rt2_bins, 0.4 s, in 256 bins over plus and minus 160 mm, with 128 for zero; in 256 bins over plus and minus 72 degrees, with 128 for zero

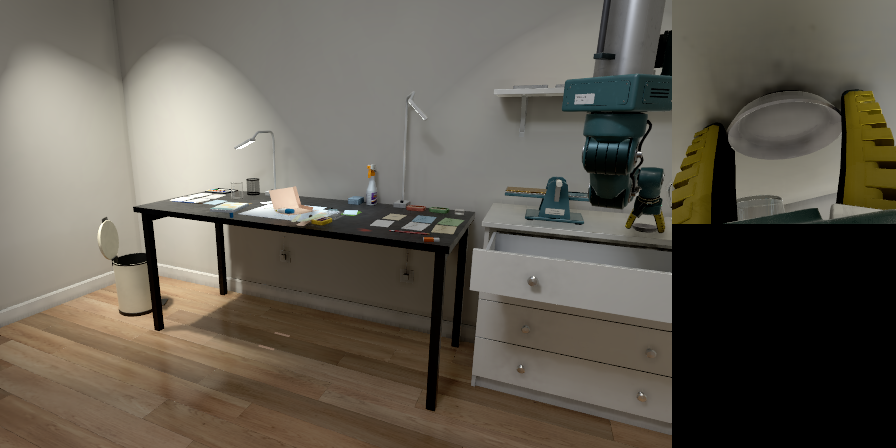R 638 215 810, 43 19 -88, -41 91 0, 78. Base. Camera -1111 -680 1219, 42 87 -24, 90 -44 0

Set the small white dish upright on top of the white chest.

0 127 128 130 128 128 128 0 128 128 128
